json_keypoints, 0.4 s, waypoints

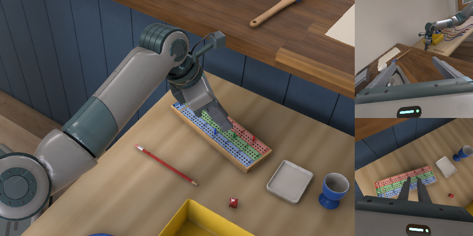R 777 -158 67, 50 8 -86, 16 -99 0, 22. L 660 269 320, 42 -86 -29, -88 -32 -34, 128. Camera 605 -835 797, 7 69 -72, 100 -9 1
{"right": {"points": [717.1, -167.9, 171.2, 773.2, -137.6, 67.4, 779.9, -179.4, 67.4]}, "left": {"points": [609.3, 372.1, 354.0, 594.6, 245.1, 294.6, 725.4, 292.7, 344.7]}}

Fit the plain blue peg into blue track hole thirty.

{"right": {"points": [701.2, -160.4, 163.2, 758.4, -132.2, 59.4, 763.7, -173.8, 59.4]}, "left": {"points": [609.4, 371.2, 354.0, 594.8, 244.3, 294.5, 725.6, 292.0, 344.7]}}
